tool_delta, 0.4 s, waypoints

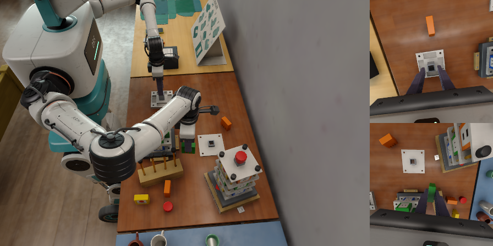R 5 777 490, 0 100 -1, -6 -1 -100, 20. L -128 851 867, 0 100 0, 6 0 -100, 41. Base. Camera 931, -1 79 61, 100 1 0

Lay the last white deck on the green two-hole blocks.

R441354474501499490495 L500500500 B500500500
